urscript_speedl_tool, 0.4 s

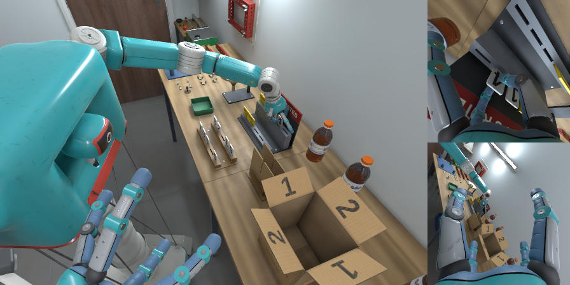R -72 258 122, 39 7 92, 92 -2 -39, 126, tips 0 -73 123, 72 0 123, 0 72 123, -72 0 123. L 266 660 755, 36 93 9, -86 37 -34, 14, tips 0 10 123, 96 0 108, 0 -18 124, -96 0 108. Base. Camera 779, -1 73 69, 100 1 0

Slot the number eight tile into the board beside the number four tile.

speedl(in_tool([0.000, 0.000, 0.000, 0.00, 0.00, 0.00]), a=5) # right
rq_move(0) # right
set_thumb([0.000, 0.000, 0.000]) # right
set_index([0.000, 0.000, 0.000]) # right
set_middle([0.000, 0.000, 0.000]) # right
set_ring([0.000, 0.000, 0.000]) # right
speedl(in_tool([-0.069, 0.085, -0.101, 0.00, 0.00, 0.00]), a=5) # left
rq_move(226) # left
set_thumb([0.000, 0.000, 0.000]) # left
set_index([0.000, 0.000, 0.000]) # left
set_middle([0.000, 0.000, 0.000]) # left
set_ring([0.000, 0.000, 0.000]) # left
set_base([0.000, 0.000, 0.000])
